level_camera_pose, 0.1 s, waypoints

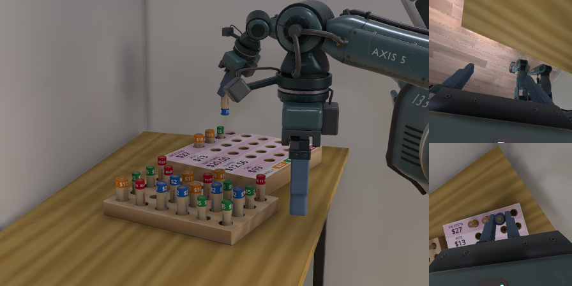R 31 407 1877, -38 88 29, 60 0 80, 21. L 111 318 873, 0 100 0, 13 0 99, 110. Base. Camera 583, 0 28 96, 100 0 0
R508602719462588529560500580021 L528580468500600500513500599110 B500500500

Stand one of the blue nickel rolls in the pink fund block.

R511609728462588530561499579000
